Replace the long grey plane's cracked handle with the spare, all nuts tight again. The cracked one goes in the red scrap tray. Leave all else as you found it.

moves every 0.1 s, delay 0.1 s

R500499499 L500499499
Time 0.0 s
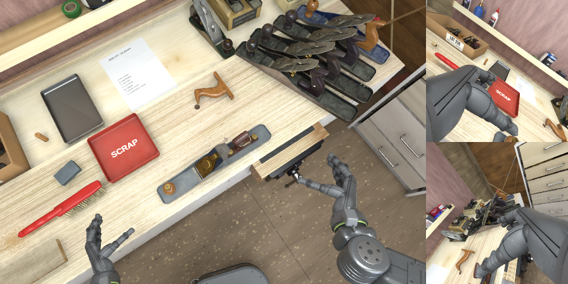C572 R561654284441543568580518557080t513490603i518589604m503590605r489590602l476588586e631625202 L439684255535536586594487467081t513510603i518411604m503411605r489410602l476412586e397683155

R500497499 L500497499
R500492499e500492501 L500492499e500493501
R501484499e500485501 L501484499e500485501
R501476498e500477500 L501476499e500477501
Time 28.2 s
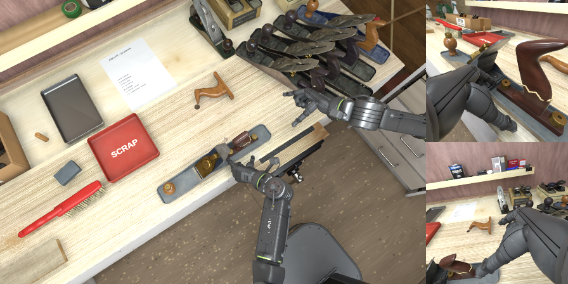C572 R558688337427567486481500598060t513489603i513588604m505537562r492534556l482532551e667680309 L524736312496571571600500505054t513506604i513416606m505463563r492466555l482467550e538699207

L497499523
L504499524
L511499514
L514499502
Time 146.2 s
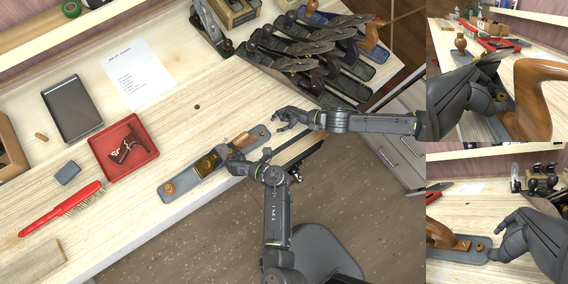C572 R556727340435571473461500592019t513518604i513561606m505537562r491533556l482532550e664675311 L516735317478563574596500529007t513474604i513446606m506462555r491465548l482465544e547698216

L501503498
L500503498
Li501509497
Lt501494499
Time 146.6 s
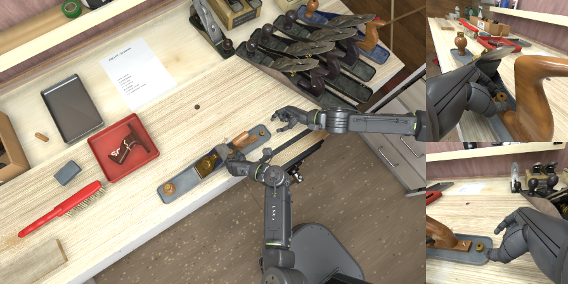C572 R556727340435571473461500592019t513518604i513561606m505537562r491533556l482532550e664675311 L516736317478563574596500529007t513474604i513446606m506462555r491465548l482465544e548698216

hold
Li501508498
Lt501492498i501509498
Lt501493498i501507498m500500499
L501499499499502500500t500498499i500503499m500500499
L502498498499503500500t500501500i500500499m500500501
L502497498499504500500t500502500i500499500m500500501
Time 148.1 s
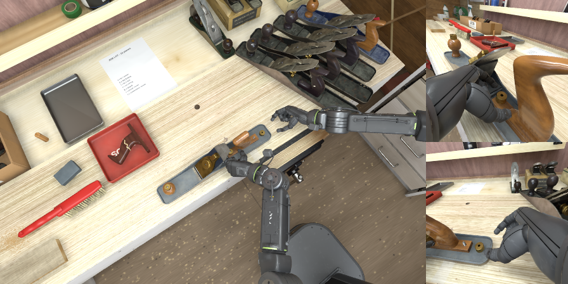C572 R556727340435571473461500592019t513518604i513561606m505537562r491533556l482532550e664675311 L517735316485566574598501519034t513490605i513423605m506463560r491465552l482466548e545698213

L504500500498504499500t499524497
L503500499498503500500t500507499r500500501l500500501
L503499498498503500500t500497501r500500501
L503500498499503500500
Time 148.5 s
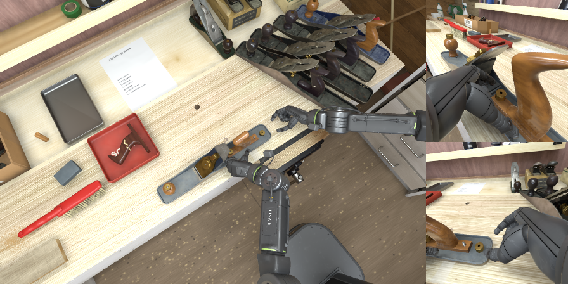C572 R557727340435571473461500592019t513518604i513561606m505537562r491533556l482532550e664675311 L519735316489568573599500515060t513512603i513415605m506463562r491465553l482467549e544698213

L503500498499504500500t500496501r500501501
L503500498499504500500
L503500498498504500500
L504500499498504499500r500501501e495496500
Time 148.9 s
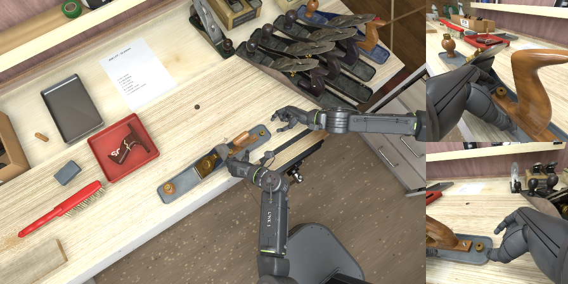C572 R556727340435571473461500592019t513518604i513561606m505537562r491533556l482532550e664675311 L520735316492569572599501510055t513507604i513415605m506463562r491466555l482467550e543698212

L504500499499504499500
L504500498499504500500
L505501497499504500500
hold
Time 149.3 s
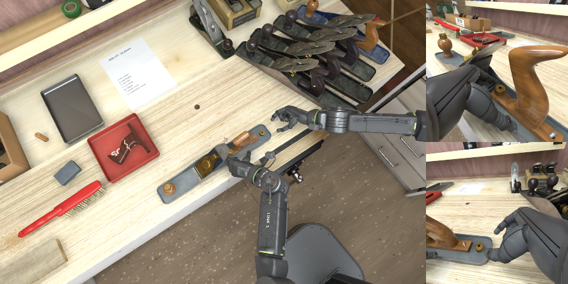C572 R556727340435571473461500592019t513518604i513561606m505537562r491533556l482532550e664675311 L521736316496570571600500506055t513507604i513415605m506463562r491466555l482467550e542697211

hold
hold
hold
L508498493499499500500
L515497488
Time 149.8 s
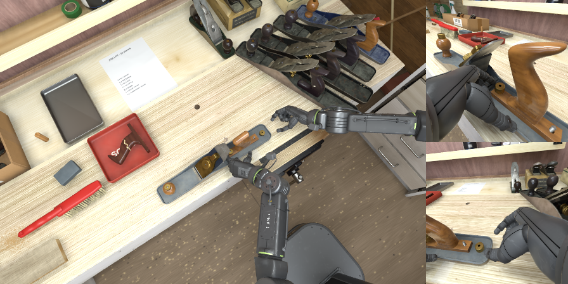C572 R556727340435571473461500592019t513518604i513561606m505537562r491533556l482532550e664675311 L522736315497570571600500504055t513507604i513415605m506463562r491466555l482467550e542697210

L516497492
L511497501
L505499509
L501499511
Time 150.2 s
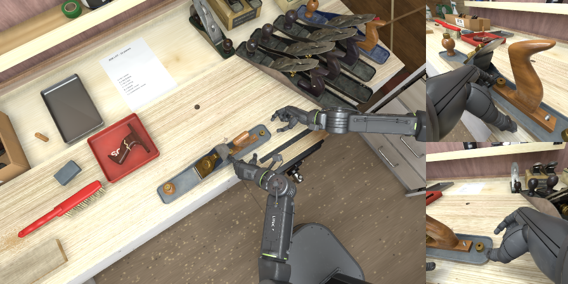C572 R557727340435571473461500592019t513518604i513561606m505537562r491533556l482532550e664675311 L526735314496571570600500505055t513507604i513415605m506463562r491466555l482467550e543699209

L500500510
L501499511i502503501
L499499513i503505502
L496499513
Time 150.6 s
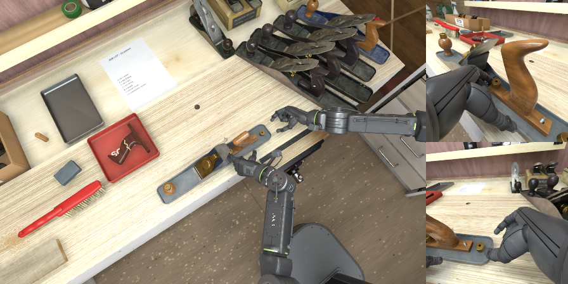C572 R556727340435571473461500592019t513518604i513561606m505537562r491533556l482532550e664675311 L526736317496571570600500506058t513507604i510409603m506463562r491466555l482467550e544698212

L492499502i504509503
L491499488i504511504e489499489
L499499478i502509503e488503480
L508499477i501506502
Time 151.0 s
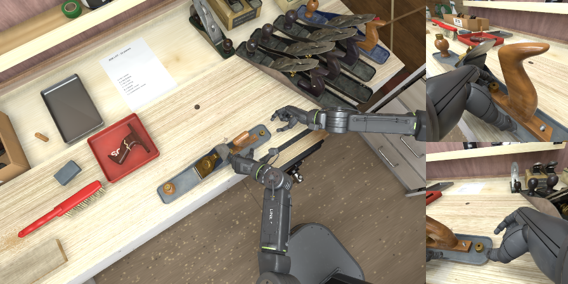C572 R557727341435571473461500592019t513518604i513561606m505537562r491533556l482532550e664675311 L523735317496571570600500505054t513507604i515416606m506463562r491466555l482467550e544697213

L512499488i499504501
L510499501
L505500509i499500500
L501500512
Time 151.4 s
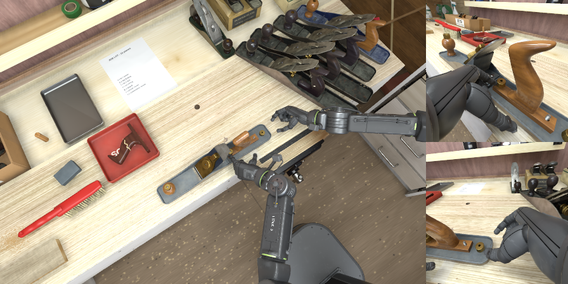C572 R557727340435571473461500592019t513518604i513561606m505537562r491533556l482532550e664675312 L526735314496571570600500505053t513507604i513419606m506463562r491466555l482467550e542698209

L501500512i501500500
L501500513i503501500
L499500515i504502501
L496500515i505505502
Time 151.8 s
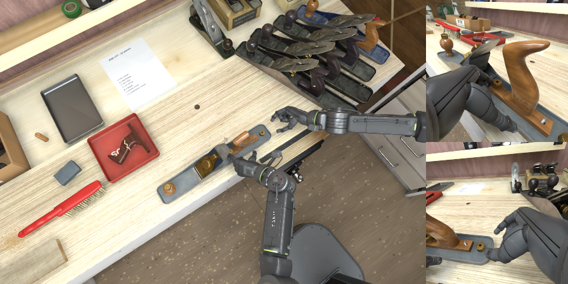C572 R556727340435571473461500592019t513518604i513561606m505537562r491533556l482532550e664675311 L525735316495571570600501507056t513507604i509412604m506463562r491466555l482467550e544698212

L493499504
L493499490i506507502
L501499480e490503481
L509499478
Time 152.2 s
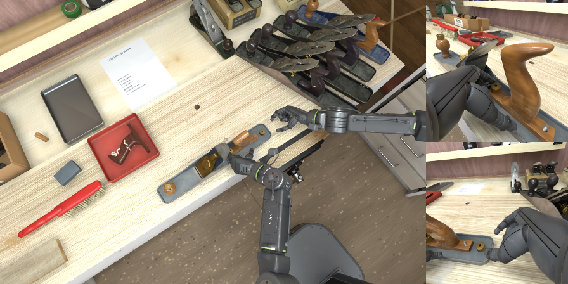C572 R556728340435571473461500592019t513518604i513561606m505537562r491533556l482532550e664675311 L523736317496571570600500506054t513507604i515417606m506463562r491466555l482467550e544697213

L513499488i501501500
L510499501i501499499
L505500509i499496498
L501500512i498495498
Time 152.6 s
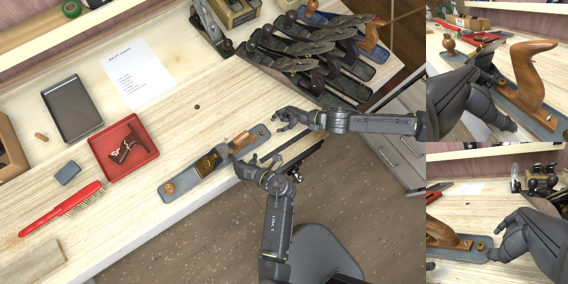C572 R557727340435571473461500592019t513518604i513561606m505537562r491533556l482532550e664675311 L526735314496571570600500505052t513507604i515420607m506463562r491466555l482467550e543698209

L501500512i499495498
L501500513i501495498
L499500515i503496498
L495500515i504498499
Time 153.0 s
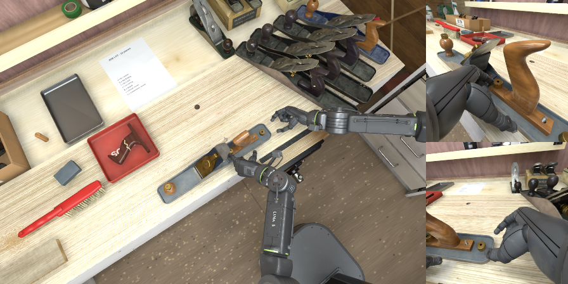C572 R556727340435571473461500592019t513518604i513561606m505537562r491533556l482532550e664675311 L526735316495571570600501506056t513507604i510413604m506463562r491466555l482467550e544698212

L492499503i505501500
L491499489i505502500
L499499479i503502500e489503480
L508499477i501499499
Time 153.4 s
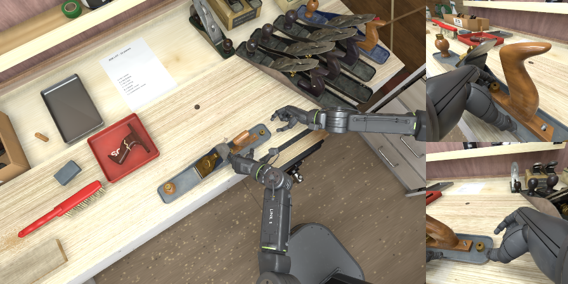C572 R557727341435571473461500592019t513518604i513561606m505537562r491533556l482532550e664675311 L523736317496571570600500505055t513507604i515414605m506463562r491466555l482467550e544697213

L512499488i498500499
L509499500
L504500509i498499499
L501500511i499498499
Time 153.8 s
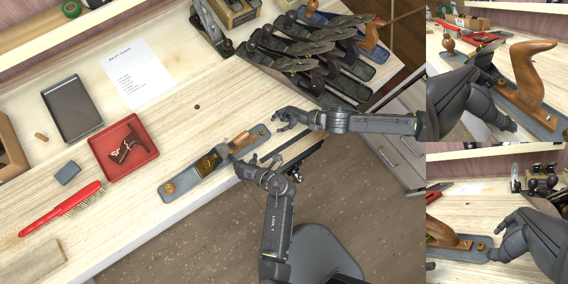C572 R557727340435571473461500592019t513518604i513561606m505537562r491533556l482532550e664675311 L526735314496571570600500505054t513507604i513417606m506463562r491466555l482467550e543698209

L501499510
L501499511
L499500514
L496500515i504501501
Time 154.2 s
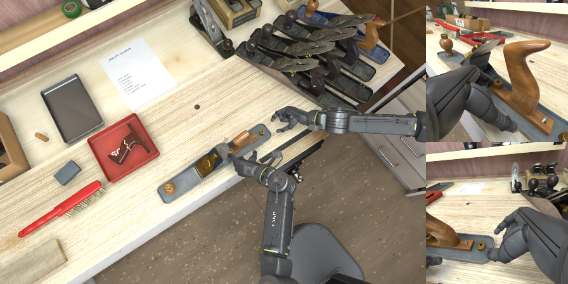C572 R556727340435571473461500592019t513518604i513561606m505537562r491533556l482532550e664675311 L526735316495571570600501506056t513507604i509413604m506463562r491466555l482467550e544698212

L492500503i505503501
L491499489i505505502
L499499479i503505502e489503480
L509499478
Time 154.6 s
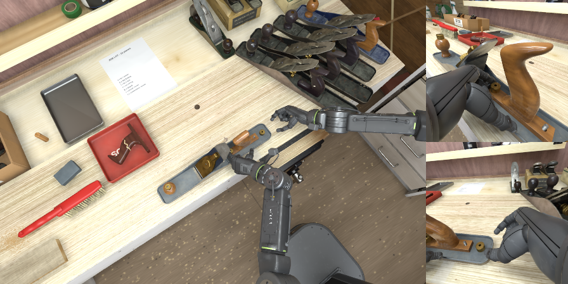C572 R556728340435571473461500592019t513518604i513561606m505537562r491533556l482532550e664675311 L523736318496571570600500506055t513507604i514415605m506463562r491466555l482467550e544697213

L512499488
L510499501i499498499
L504499509i498498499
L501499511
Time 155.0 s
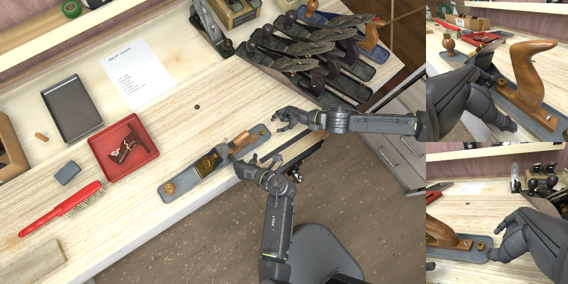C572 R557727340435571473461500592019t513518604i513561606m505537562r491533556l482532550e664675311 L526735314496571570600500505054t513507604i514417606m506463562r491466555l482467550e543698209

L500499510
L501500511i502498500
L499500514
L496500514i504501501
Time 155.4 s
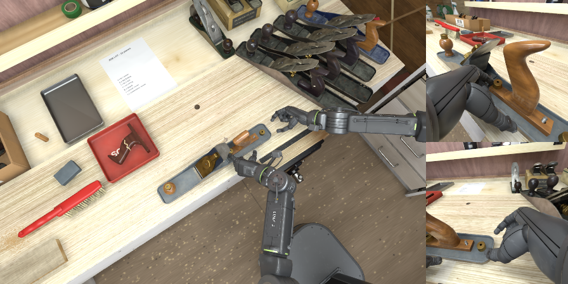C572 R556727340435571473461500592019t513518604i513561606m505537562r491533556l482532550e664675311 L526735316495571570600501506057t513507604i510412604m506463562r491466555l482467550e544698212

L491499503i504505502
L491499488i504507502
L499499478i502507502e489503480
L508499477
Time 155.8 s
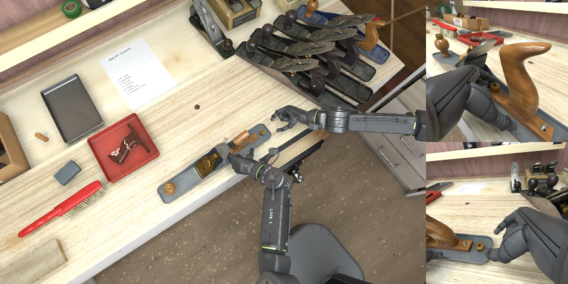C572 R556728341435571473461500592019t513518604i513561606m505537562r491533556l482532550e664675311 L524736318496571570600500505055t513507604i514414605m506463562r491466555l482467550e544697213

L511499488i499499500
L509499501i498498500
L504500509
L501500511
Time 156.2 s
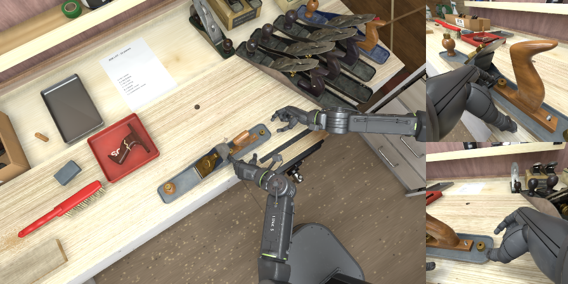C572 R557727340435571473461500592019t513518604i513561606m505537562r491533556l482532550e664675311 L526735313496571570600500505055t513507604i513416605m506463562r491466555l482467550e543698209

L501499510
L501499510
L499499513
L495499513i503505502
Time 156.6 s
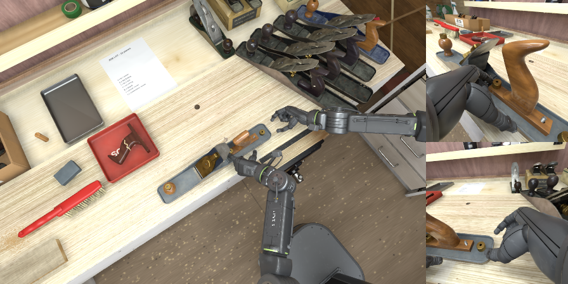C572 R556727340435571473461500592019t513518604i513561606m505537562r491533556l482532550e664675311 L526735317496571570600500506057t513507604i510410603m506463562r491466555l482467550e544698212

L491500502i504507503
L490501489i504509503
L492501485
L495500488i501505501
